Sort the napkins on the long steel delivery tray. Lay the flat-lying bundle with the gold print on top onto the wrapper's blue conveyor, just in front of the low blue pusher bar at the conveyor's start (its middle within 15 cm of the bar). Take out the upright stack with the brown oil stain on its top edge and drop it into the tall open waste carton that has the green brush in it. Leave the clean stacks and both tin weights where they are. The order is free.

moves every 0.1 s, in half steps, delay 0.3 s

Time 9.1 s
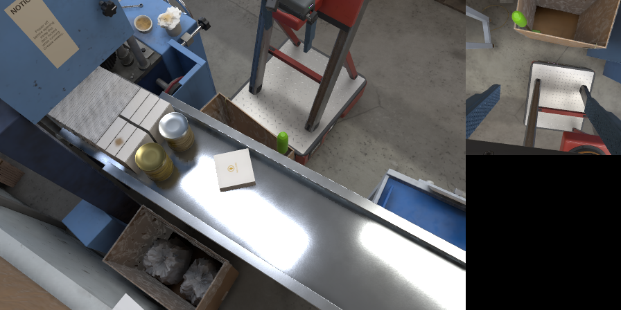C566 R517715431500600501424499565128e532630535

hold
R485502493502506501500
R463504485504516502500
R438508476508526502500
R420510469510532502500
R409512464509536504500
R407512463509536504500
R407512463509534504500
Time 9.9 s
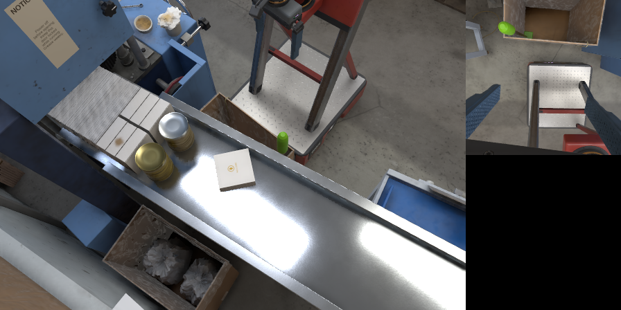C566 R507716427500600505435496576128e532629528

R405512462508532506500
R405512462506530507500
R406512461506530507500
R408512461505528509500
R406512461503526508500
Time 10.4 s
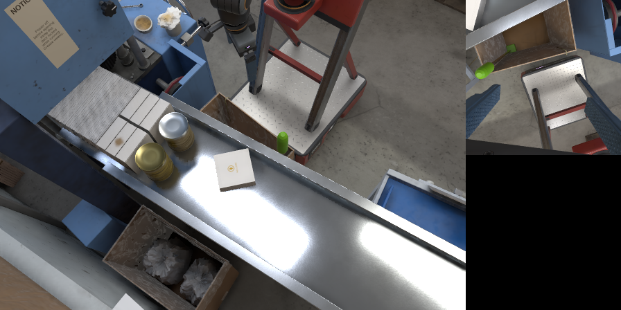C566 R481719417500599514463487592128e525628504

R404512460502526510500
R406512461502526510500
R406512461500526509500
R404512460498524510500
R407512459497524512500
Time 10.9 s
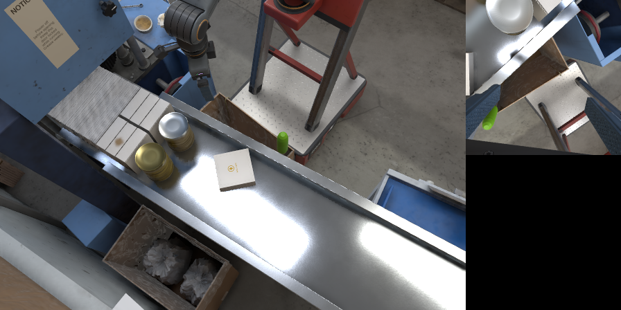C566 R452723405498598519493481598128e509635481

R407512459499524513500
R406514461497522512500
R405516458497522512500
R404518460496522514500
R407522459496522514500
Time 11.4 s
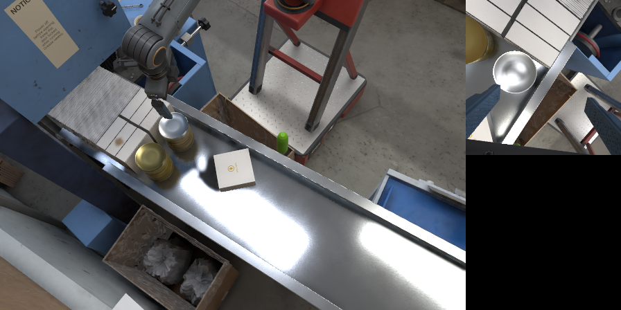C566 R428726396494598519516482597128e497643468

R408524461494522513500
R409532460494520513500
R410536460493520515500
R410540460492520516500
R421536465491518514500
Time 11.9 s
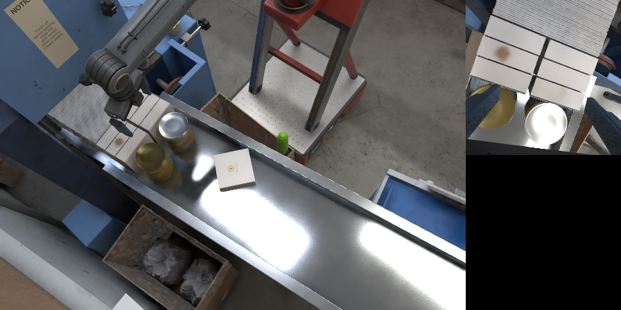C566 R399734384487598517540489591128e477664452

R437532470492514512500
R460522481494510508500
hold
R496500498
hold
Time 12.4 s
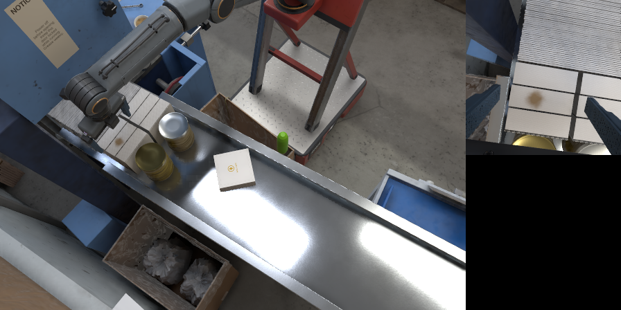C566 R381743376479597515554499584128e467683444

hold
R503514495
R507540485
R509548486
R503538493
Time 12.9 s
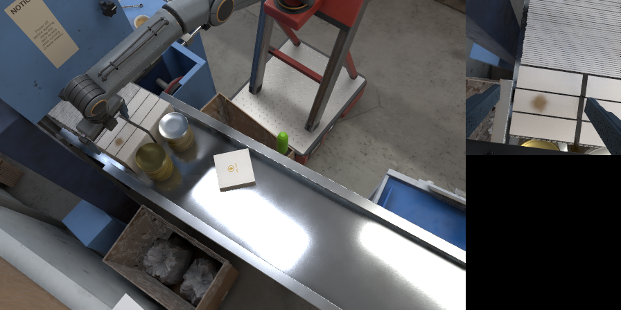C566 R380743376479597514554500584128e466685443

R495520491
R490508484500498500500
R493498488
R497488496
R503486504
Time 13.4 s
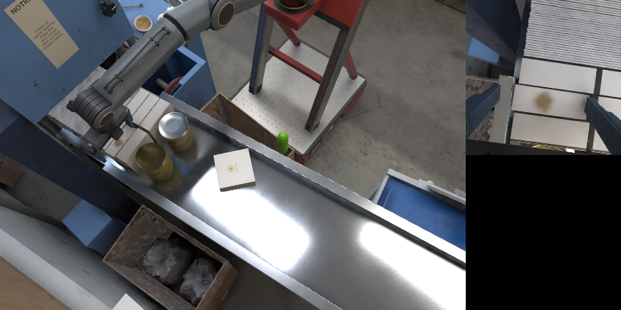C566 R380753373479597514554500584128e466687442

R507494512
R509506513
R506524507
R502534501
R500532500500500500460
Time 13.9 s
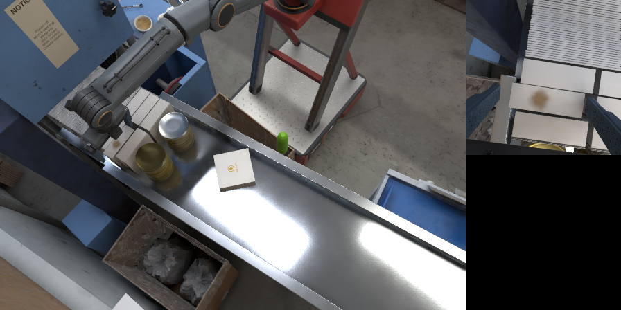C566 R381751373478597514554500584128e466688442

R500524500500500500460
R498514499500500500460
hold
R500502500500500500490
R500502500500500500490
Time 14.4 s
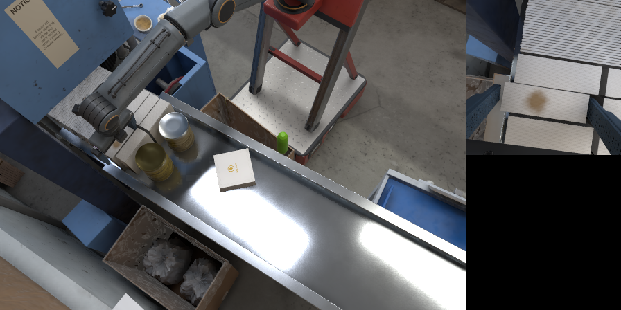C566 R381759374479597514554500584116e467685443

R500502500500500500490
R500502500500500500490
R500502500500500500490
hold
R500502500500500500490
R500502500500500500490
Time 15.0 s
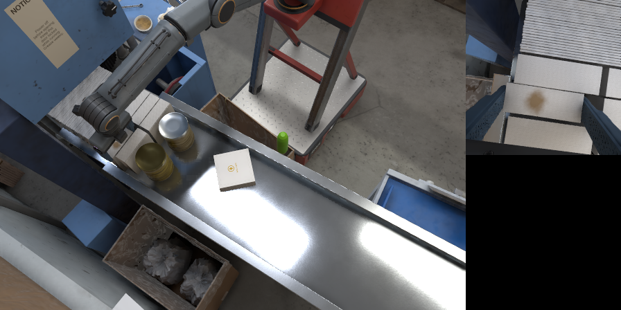C566 R381759374478597514554500584104e467686442

R500502500500500500490
hold
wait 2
R501470503496500503500
R503438504493500506500
R505414509488500507500
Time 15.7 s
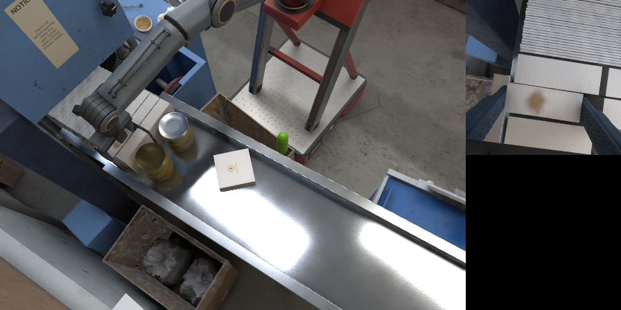C566 R381759374478597514554500584101e467686442

R507412512485500508500
R513400519479500512500
R516400523473500516500
R522404528473496516500
R535416529477490516500
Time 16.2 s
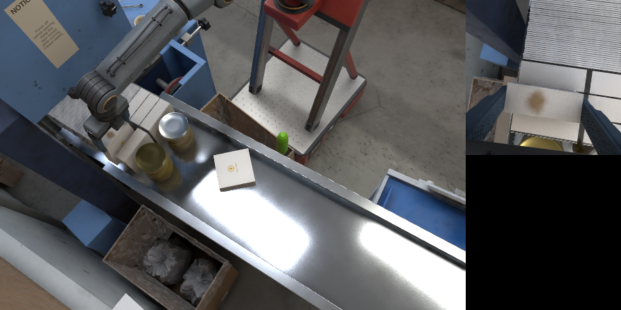C566 R382739376472596504553512584101e476665453

R560448532488478512500
R585480535499466506500
R595502538506462505500
R597506539508460506500
R597510539506460505500
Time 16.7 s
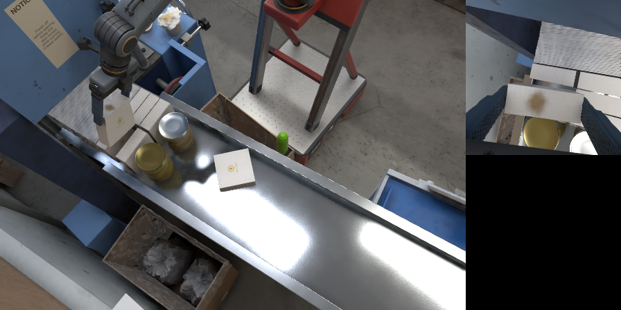C566 R394719384460590481539535585101e496640476

R597508539506460507500
R597508539505460509500
R596508536504460511500
R596510536503460512500
R594514535503460512500
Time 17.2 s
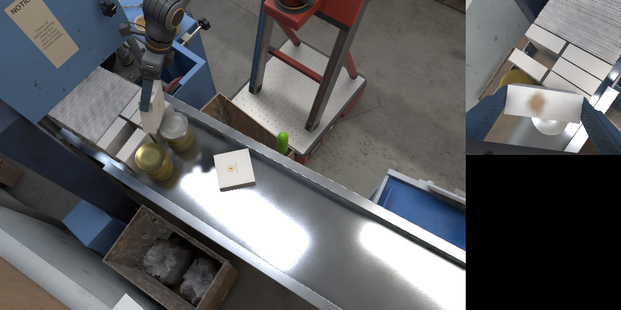C566 R418720393462588472504532595101e512631492

R592526534504458515500
R589540532506456516500
R581554529508456517500
R570568526508456515500
R559582521511458514500
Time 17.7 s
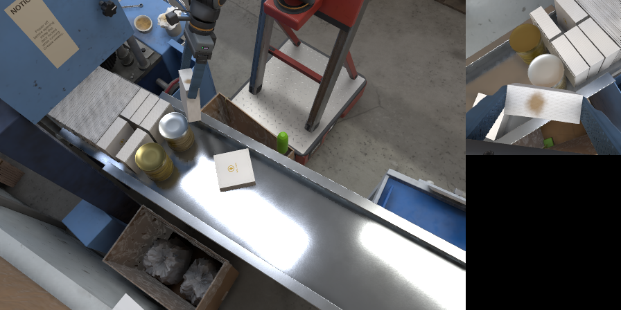C566 R445724403464584459463527589101e529628513

R548590516514462513500
R537598511515464509500
R524600509516468508500
R517604506515476507500
R512602503509484504500
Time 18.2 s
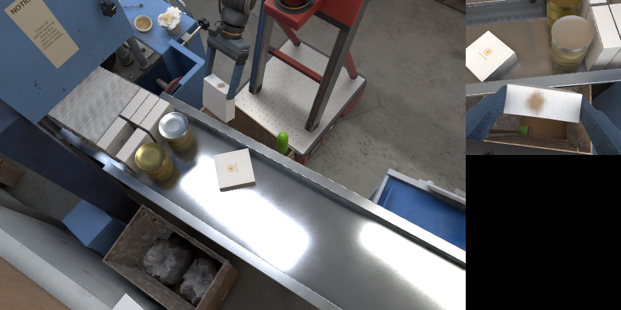C566 R465747410470583454425509565101e531628516

R505602503506490501500
R502600501
R502584501
R500560500499500502527
R500530500
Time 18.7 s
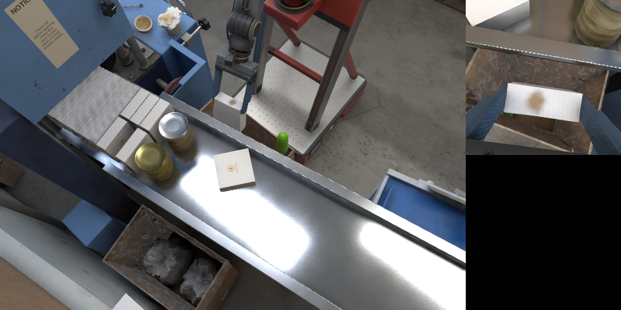C566 R468776411475587458414500551101e517630493

hold
hold
R500500500
hold
hold
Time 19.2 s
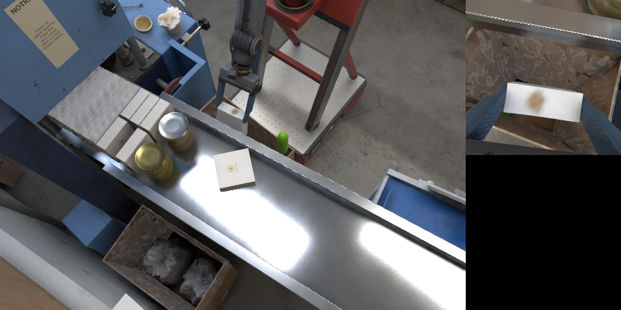C566 R468787411474587458414499551101e513633485

hold
hold
hold
hold
hold
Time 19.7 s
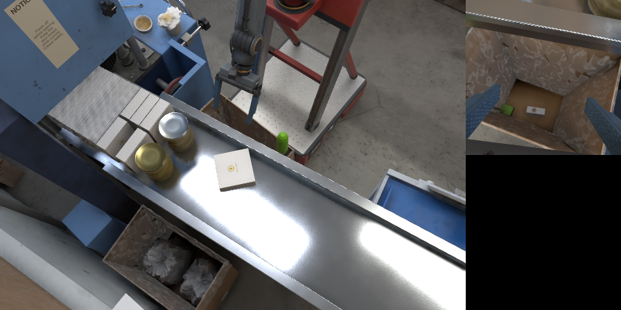C566 R468787411474587458414499551128e513633485

R500472491498494504500
R499442479498488508500
R497422472498484510500
R498416466497482512500
R501414456498478510500
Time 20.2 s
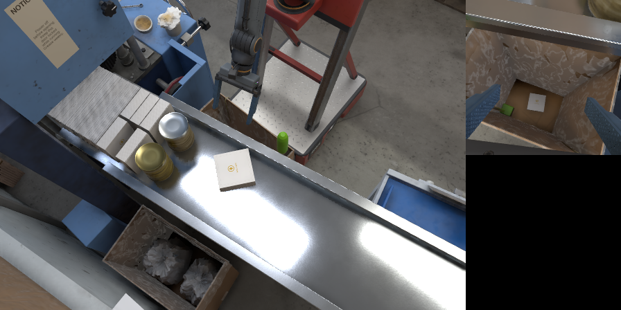C566 R468783410474586456413498548128e516631490

R501424445497474505500
R502442435498470499500
R502456419499464497500
R502478415498462495500
R503496413494462493500
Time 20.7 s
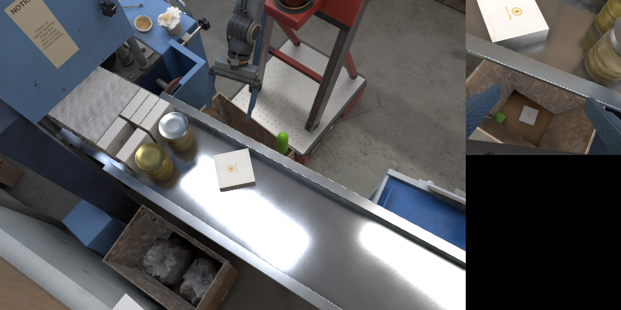C566 R468764400475583450406491533128e522629500

R504506411491462491500
R503512413486464491500
R500512429485472495500
R499508449486480496500
R499504473492488498500
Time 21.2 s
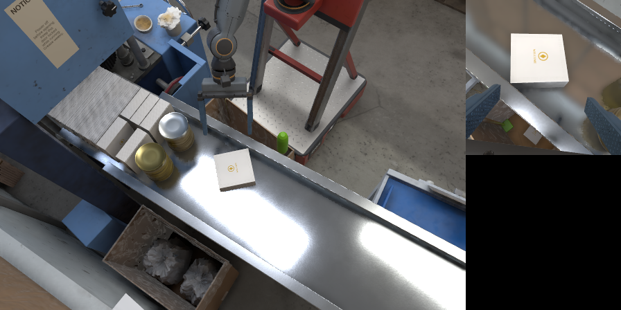C566 R468759377499582443400498499128e513632486

R500502491
hold
hold
hold
hold
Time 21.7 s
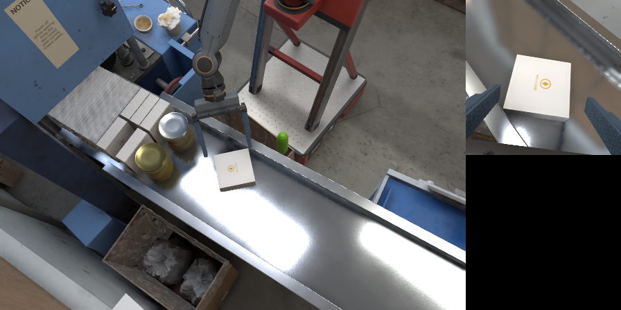C566 R468761365511577437402500482128e505637477

R510522483
R520540463500502500500
R517548455
R510544459
R506546463
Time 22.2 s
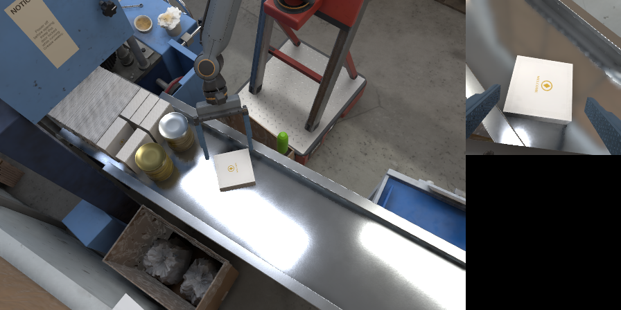C566 R470766360511577437402500483128e504639472

R505536469498500499460
R504522482498500499460
R502508492500500500460
hold
hold
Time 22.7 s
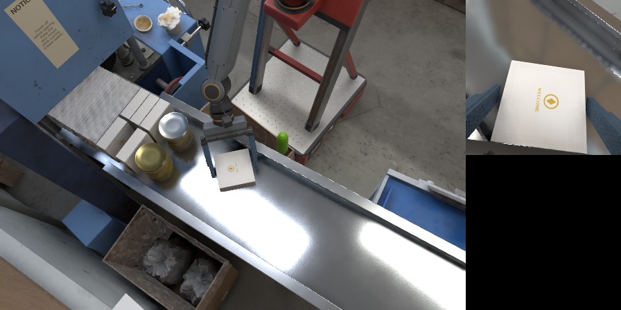C566 R472776352511577437401500483128e501645462

R500500500500500500490
R500502500500500500490
R500500500500500500490
R500500500500500500490
R500502500500500500490
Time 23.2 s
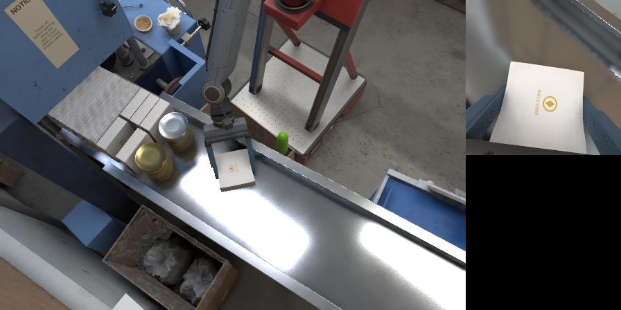C566 R472776351511577437401500483106e501646461

R500502500500500500490
R500502500500500500490
R501496498500500500490
R504472486
R506442472499498497500
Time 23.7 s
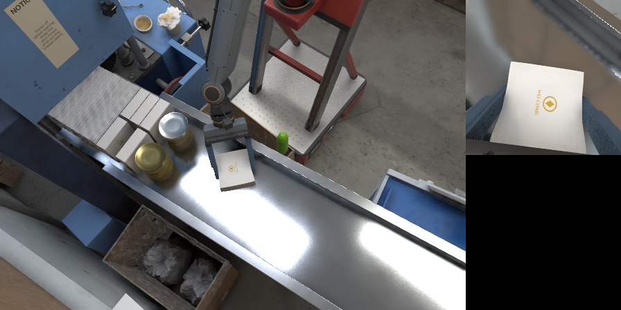C566 R472776351511577437401500483104e501646461

R509420462
R513410458
R533414462500498500500
R554430474502498501500
R580462495500494500500
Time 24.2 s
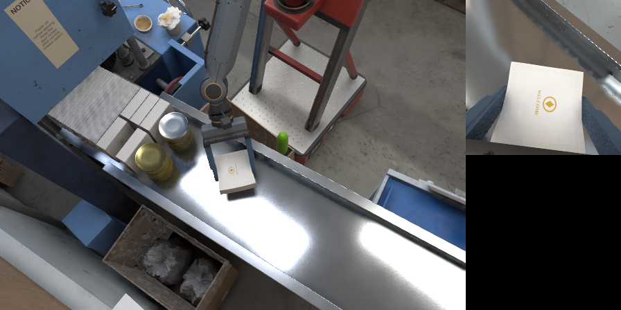C566 R474762344512576436402501482103e503644464

R597490514501492498500
R604506522502490496500
R607508526502488496500
R605510525501488498500
R604508524501488498500
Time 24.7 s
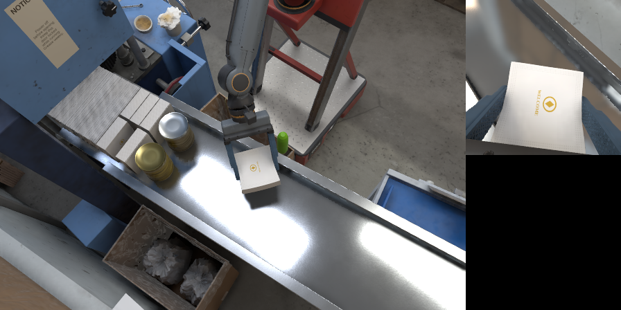C566 R494751342515577438402501478103e513639469

R605508525501488498500
R605508525501488498500
R606508523501486498500
R604510522500486500500
R606514519500486500500
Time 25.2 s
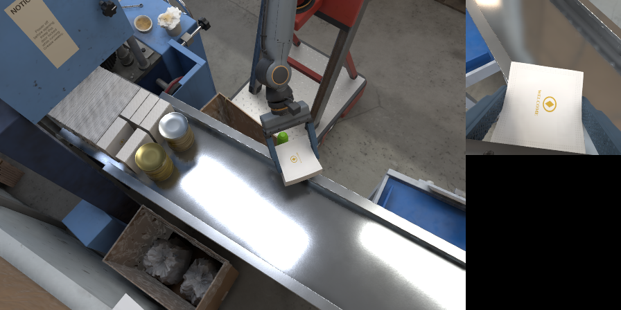C566 R526753349523577441406503466103e523635475

R605516511501486498500
R605522502501486498500
R602528495500486500500
R598534484500488500500
R596538474500490500500
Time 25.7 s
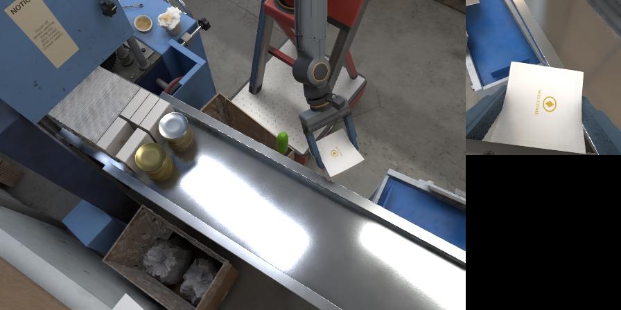C566 R556758353530577445411502455103e531635474

R590542467498492499500
R585544460498492499500
R579548453498494499500
R575550447498494499500
R575548444497494501500
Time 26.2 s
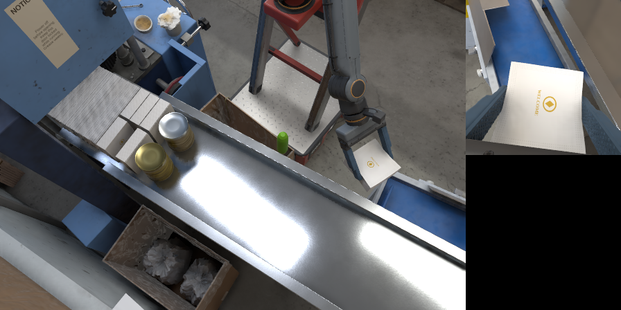C566 R579768346534578447415502447103e539641463

R571544443496494500500
R566536438496492498500
R559530435496490498500
R549528441498484499500
R543532451500478500500
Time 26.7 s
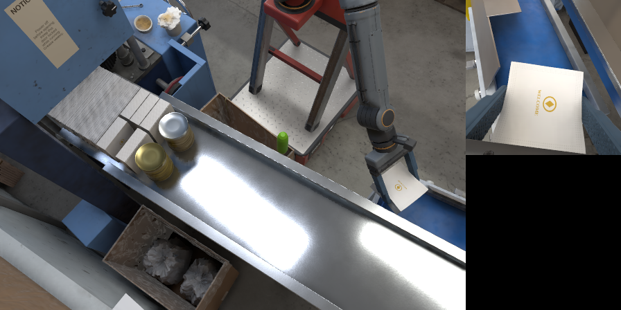C566 R602783330538577449419500441103e552658443

R530538474499476502500
R519546498499476502500
R511546510500476500500
R510548511501476498500
R510546511499478497500
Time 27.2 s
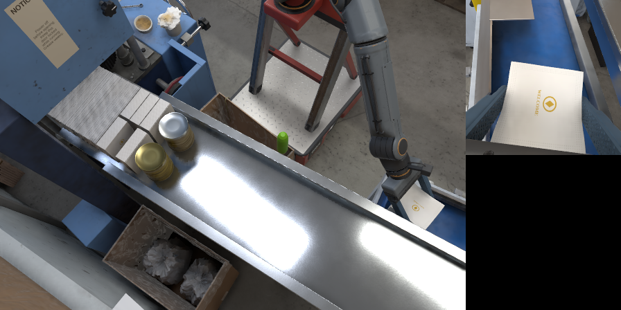C566 R612793321545577456431499428103e555670432

R508542511499482497525
R506522507498488499500
R501506503
hold
hold
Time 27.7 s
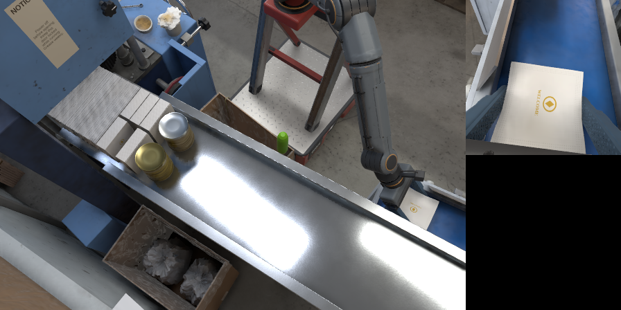C566 R615805323554577466447500415103e555680425

hold
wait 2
R482472511
R460444525
R450424536500506500500
R451422543502510501500
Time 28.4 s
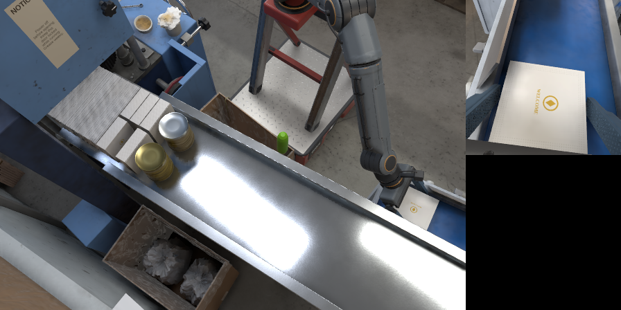C566 R615805324554577466448500415128e555681425

R453414549502514501500
R457418550502518501500
R466430544500518500500
R474452532500514500500
R487474518
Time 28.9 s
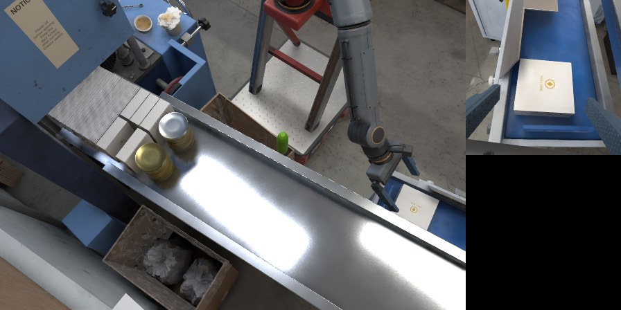C566 R601783335551577461440500420128e547661438

hold
R500500500
hold
hold
hold
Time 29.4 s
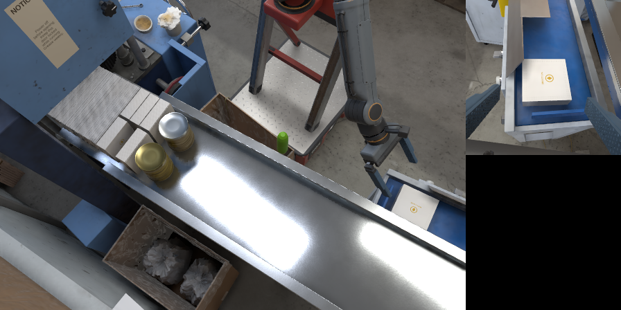C566 R597774341548577457434500425128e545650450

hold
hold
hold
R500500500
hold
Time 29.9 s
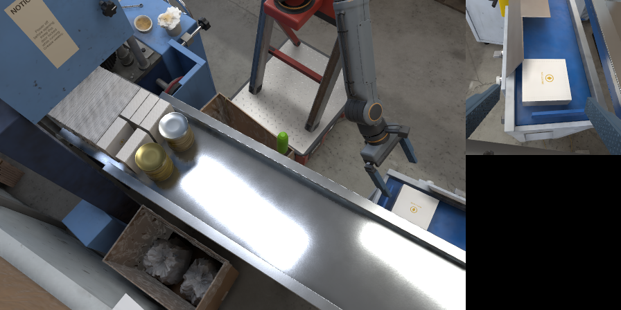C566 R597774341548577457434500425128e545650450

hold
hold
hold
hold
hold
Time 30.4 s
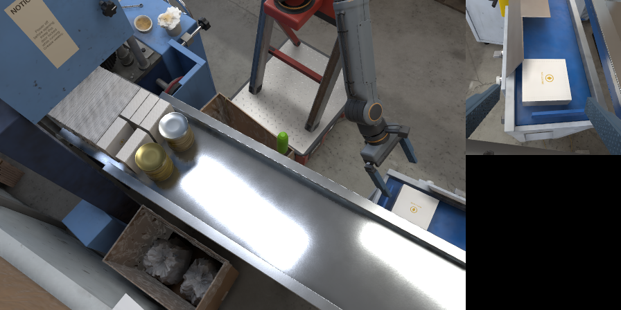C566 R597774341548577457434500425128e545650450

done
